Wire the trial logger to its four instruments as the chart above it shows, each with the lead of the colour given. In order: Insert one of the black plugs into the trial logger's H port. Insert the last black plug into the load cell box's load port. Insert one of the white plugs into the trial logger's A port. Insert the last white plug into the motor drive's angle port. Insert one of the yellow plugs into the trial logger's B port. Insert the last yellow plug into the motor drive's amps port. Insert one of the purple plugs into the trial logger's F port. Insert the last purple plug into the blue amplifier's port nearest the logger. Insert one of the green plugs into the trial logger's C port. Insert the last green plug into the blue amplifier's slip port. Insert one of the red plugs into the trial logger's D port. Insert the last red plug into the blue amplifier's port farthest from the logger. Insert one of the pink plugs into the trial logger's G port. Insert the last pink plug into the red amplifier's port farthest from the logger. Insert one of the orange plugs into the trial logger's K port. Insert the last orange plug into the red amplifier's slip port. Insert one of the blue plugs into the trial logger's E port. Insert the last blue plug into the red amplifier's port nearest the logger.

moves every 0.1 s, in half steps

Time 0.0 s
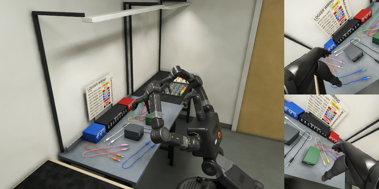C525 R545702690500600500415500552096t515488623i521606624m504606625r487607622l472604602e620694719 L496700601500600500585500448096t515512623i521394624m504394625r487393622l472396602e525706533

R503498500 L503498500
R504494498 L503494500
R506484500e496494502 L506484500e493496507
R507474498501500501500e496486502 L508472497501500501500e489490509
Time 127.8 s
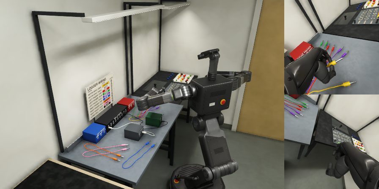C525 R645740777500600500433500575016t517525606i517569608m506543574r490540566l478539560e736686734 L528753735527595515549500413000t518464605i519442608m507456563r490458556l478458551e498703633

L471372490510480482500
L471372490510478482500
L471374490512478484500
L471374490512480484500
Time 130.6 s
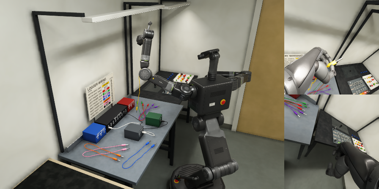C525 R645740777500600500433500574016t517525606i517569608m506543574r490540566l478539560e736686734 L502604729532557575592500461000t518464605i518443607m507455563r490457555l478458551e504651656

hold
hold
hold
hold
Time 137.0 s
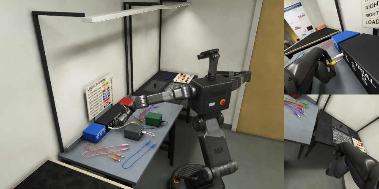C525 R645740777500600500433500575016t517525606i517569608m506543574r490540566l478539560e736686734 L441774660455588485540534585001t518465606i519443607m507455563r490457555l478458551e497697629

L499504499t503478485i505522485
hold
hold
L500500503498498496500
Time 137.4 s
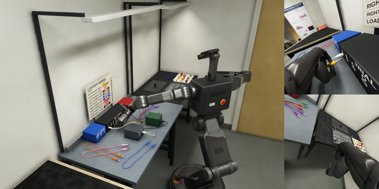C525 R645740777500600500433500575016t517525606i517569608m506543574r490540566l478539560e736686734 L441775660456588485539534586001t518464606i518443608m507455563r490457555l478458551e497698630

L499502501498496490500
L497506503495496485500
L497506503493496483500t503477485i505523484
L497506503492494485500
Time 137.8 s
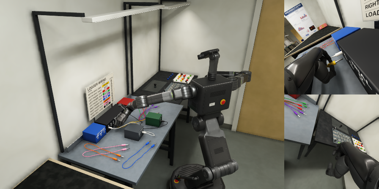C525 R645740777500600500433500575016t517525606i517569608m506543574r490540566l478539560e736686734 L440776661466592480540534586000t518464606i518443608m507455563r490457555l478458551e497699633

L499504501495494488500
hold
L503498500500500497500
hold
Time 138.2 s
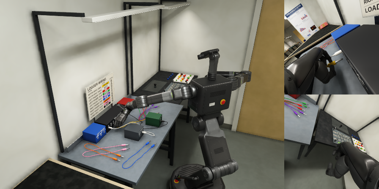C525 R645740777500600500433500574016t517525606i517569608m506543574r490540566l478539560e736686734 L440777661470593478539533586000t518464606i519443608m507455563r490457555l478458551e497700635

hold
hold
L497498500500500503500
L494496503500500506500
L492496503
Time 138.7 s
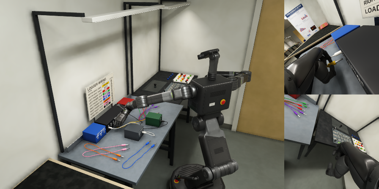C525 R645740777500600500433500575016t517525606i517569608m506543574r490540566l478539560e736686734 L440777661469592478539534586000t518464606i519443608m507455563r490457555l478458551e497700636

L490496505
L486498506
L488498508
L493498505
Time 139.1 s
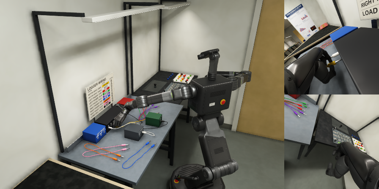C525 R645740777500600500433500575016t517525606i517569608m506543574r490540566l478539560e736686734 L437777662468592478539534586000t518464606i519443608m507455563r490457555l478458551e498701638

hold
hold
hold
L497498500
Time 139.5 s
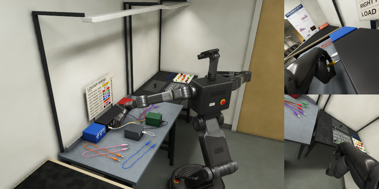C525 R645740777500600500433500575016t517525606i517569608m506543574r490540566l478539560e736686734 L437777663468592478539534586000t518464606i519443608m507455563r490457555l478458551e498701638

L493498502
L488498505
L483498507
L481498510
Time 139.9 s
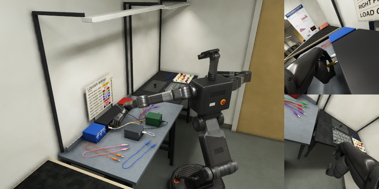C525 R645740777499600500433499574016t517525606i517569608m506543574r490540566l478539560e736686734 L435777663468592478539534586000t517464606i519443608m507455563r490457555l478458551e498702640

L477498511
L475498510
L471498511
L467498513
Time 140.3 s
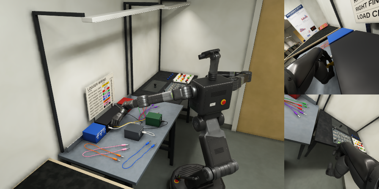C525 R646740777499600500433499574016t517525606i517569608m506543574r490540566l478539560e736686734 L432777665468592477538534586000t513464605i518443608m507455563r490457555l478458551e499704643

L467498513
L471498511
L478498507
hold
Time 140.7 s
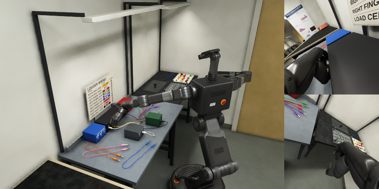C525 R645740777499600500433499575016t517525606i517569608m506543574r490540566l478539560e736686734 L429777666468592478538534586000t513464605i519443609m507455563r490457555l478458551e500705646

hold
hold
L499498499
L504498496
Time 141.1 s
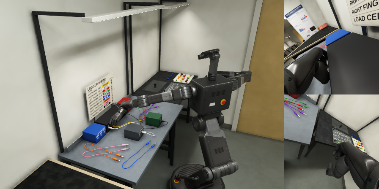C525 R645740777499600500433499575016t517525606i517569608m506543574r490540566l478539560e736686734 L429777666468592478538534586000t514464606i519443609m507455563r490457555l478458551e500705646

L504498496
hold
hold
hold
Lt503487493i502513492
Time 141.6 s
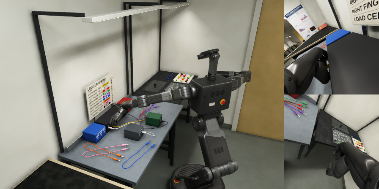C525 R645740777500600500433500575016t517525606i517569608m506543574r490540566l478539560e736686734 L429777666468592478539534586000t515465606i519443609m507455563r490457555l478458551e499704645

Lt499500500i500501500
Lt500501500i500499500
Lt500502500i499499500
Lt500502499i499499499
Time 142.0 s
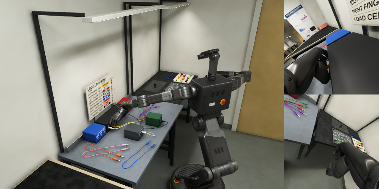C525 R645740777500600500433500575016t517525606i517569608m506543574r490540566l478539560e736686734 L429776666468592478539534586004t514467606i519441609m507455563r490457555l478458551e499704645

Lt500503499i499498499
Lt501507501i499492499m500501504r500501504l500501503
Lt502507501i499493499m500501506
Lt502504501i499496500m500500506r500502507l501502506
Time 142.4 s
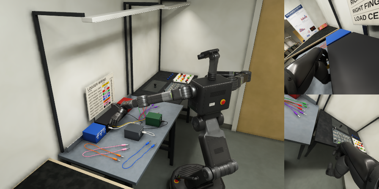C525 R645740777500600500433500574016t517525606i517569608m506543574r490540566l478539560e736686734 L429777665468592478539534586014t516474606i518434608m507456567r490458559l478459553e499704645

Lt502499500m500500506r500501503l500501503
Lt501497500i500501500m500501505r500500502l500500503
Lm500501504r500500502l500500502
hold
Lr500500502
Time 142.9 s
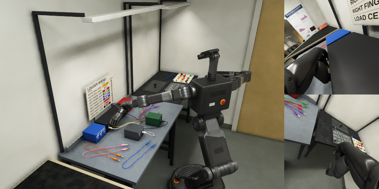C525 R645740777500600500433500574016t517525606i517569608m506543574r490540566l478539560e736686734 L429777666468592478539534586010t517471607i518435608m507457574r490459564l478460558e499704645

Lr500500502l501500501
Lt500499500i500501500r500501502l501501502
Lt500498499i500503499l501501501
Lt501499500i500501500
L508494497504500498500
L515490492508500497500
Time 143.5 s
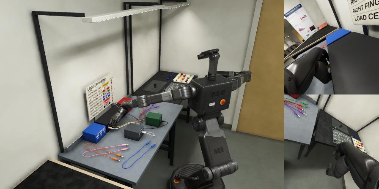C525 R645740777500600500433500575016t517525606i517569608m506543574r490540566l478539560e736686734 L430776665469593479539532586008t518470606i518436608m507457574r490460566l479461559e499704644

L522490488514502494500
L523496486519502490500
L523498486523500489500
L523498489525500490500
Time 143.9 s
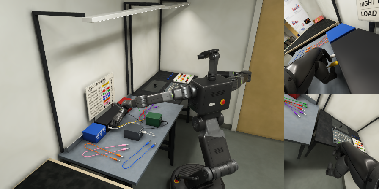C525 R645740777500600500433500574016t517525606i517569608m506543574r490540566l478539560e736686734 L435776663474596493541518590009t518470606i518436608m507457574r490460566l479461559e497699634

L525498490523500489500
L526498489523500489500
L525498487523500489500
L522498488522500488500
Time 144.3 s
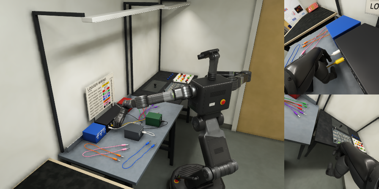C525 R645740777500600500433500574016t517525606i517569608m506543574r490540566l478539560e736686734 L439776662480598507542502591009t518470606i518436608m507457574r490460566l479461559e496694623

L515498492515500492500
hold
hold
Lt500498500i500503500
Lt500496500i501505500
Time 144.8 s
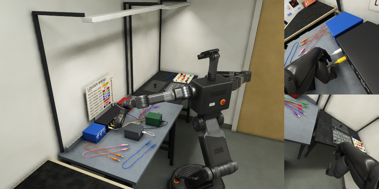C525 R645740777500600500433500575016t517525606i517569608m506543574r490540566l478539560e736686734 L441776661484598513542494591008t518470607i518437608m507457574r490460566l479461559e497692619

hold
Lt500497500i501505500
Lt500498500
Lt500498500i500502500
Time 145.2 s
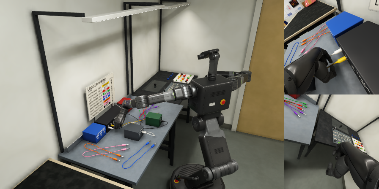C525 R645740777500600500433500574016t517525606i517569608m506543574r490540566l478539560e736686734 L441776661484598513542494591001t518466607i519442608m507457574r490460566l479461559e497692619

Lt500498500
Lt500501499i500502499
Lt500496497i501506497m500500499r500499498l500500499
Lt500501500i500501500m500500501r500500501l500500501
Lt500496498i500503498m500500499r500500499l500500499
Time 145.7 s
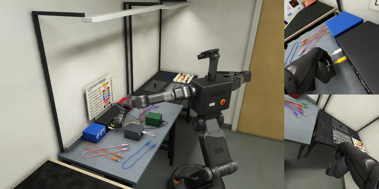C525 R645740777500600500433500575016t517525606i517569608m506543574r490540566l478539560e736686734 L441776661484598513542494591000t518463605i519446607m507457574r490460565l479461559e497692619

Lt500500502i499497502m500500501r500500501l500500501
hold
hold
hold
L494498503i500499500
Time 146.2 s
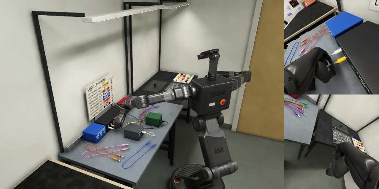C525 R645740777500600500433500575016t517525606i517569608m506543574r490540566l478539560e736686734 L441776661484598513542494591000t518463607i519444608m507457574r490460566l478461560e497692619

L489498506
L485498508
L485498508
L485496508
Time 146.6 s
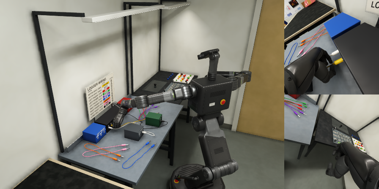C525 R645740777500600500433500575016t517525606i517569608m506543574r490540566l478539560e736686734 L438776663484598513542494591000t518463607i519444608m507457574r490460566l478461560e497693621

L486496509t500499499
L485498508
L485498508t500499499
hold
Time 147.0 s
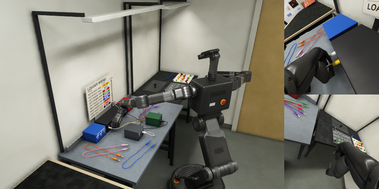C525 R645740777499600500433499574016t517525606i517569608m506543574r490540566l478539560e736686734 L436776664484598513542495591000t514463606i519443608m507457574r490460566l478461560e496694624

hold
Lt505498500
Lt506498500i500501499
L494498503t507498500
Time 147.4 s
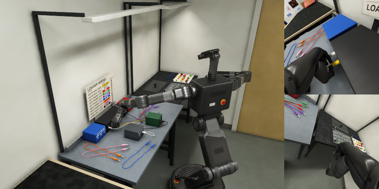C525 R645740777499600500433499574016t517525606i517569608m506543574r490540566l478539560e736686734 L435776664484598513542495591000t514463606i518443608m507457574r490460566l478461560e496694624

L492498503
L489498506t508497500
L489498506i500501500
Lt509497499
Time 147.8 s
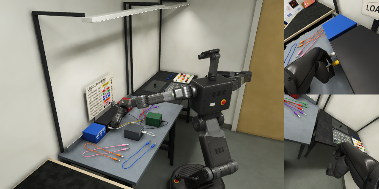C525 R645740777499600500433499574016t517525606i517569608m506543574r490540566l478539560e736686734 L435776664484598513542495591000t514463607i518443608m507457574r490460566l478461560e496695625

hold
Lt510497499
Li500502499
L490500505t511496498
L497500500t512496498
L504500498
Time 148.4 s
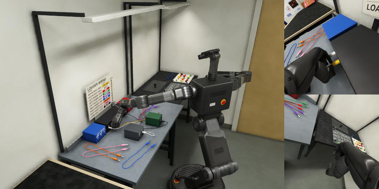C525 R645740777499600500433499574016t517525606i517569608m506543574r490540566l478539560e736686734 L436776664484598513542495591000t517463606i519444608m507457574r490460566l478461560e496695624

L503498497t511496498
Li500499500
hold
Lt506497499
L493496502t505497499
L500500500500500500500t504497499
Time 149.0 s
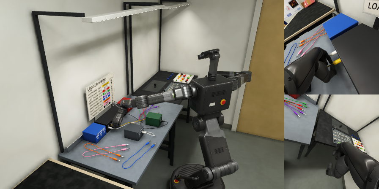C525 R645740777499600500433499575016t517525606i517569608m506543574r490540566l478539560e736686734 L437776664484598513542495591000t521462606i519443608m507457574r490460566l478461560e496694623

hold
Lt503497499
L497498500t501498499
L500498500t500498499
hold
